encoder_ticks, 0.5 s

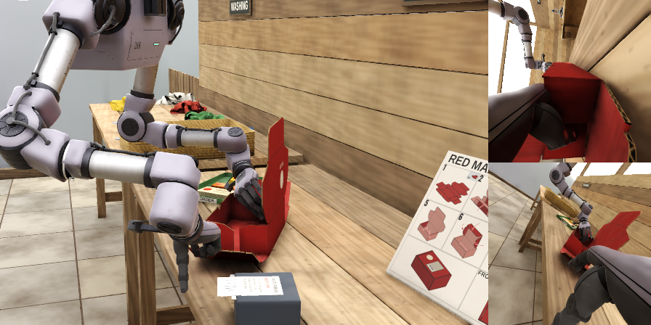R joints -10 45 96 94 -83 -92, 316 -360 58, 0 21 -98, 0 98 21, 96, tips 15 -13 123, 26 105 125, 5 107 125, -11 40 66, -27 37 60. L joints -20 -2 110 62 -64 -132, 365 86 33, 71 -28 -65, 21 96 -19, 2, tips 12 -33 125, 21 -51 126, 5 -48 124, -11 -49 121, -37 -89 109. Torso joints 530. Base. Camera 653 -1371 523, -22 95 -23, 97 23 1
1931,2557,3142,3113,1103,1006,96,15,-13,123,26,105,125,5,107,125,-11,40,66,-27,37,60,1821,2024,3295,2748,1315,548,2,12,-33,125,21,-51,126,5,-48,124,-11,-49,121,-37,-89,109,530,0,0,2048

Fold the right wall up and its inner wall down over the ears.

1938,2456,3149,3029,1088,1014,96,15,-13,123,26,106,125,5,106,125,-11,40,66,-27,38,60,1822,2028,3271,2776,1328,505,0,16,-44,122,20,-42,123,5,-48,124,-11,-50,121,-37,-89,109,529,0,0,2048
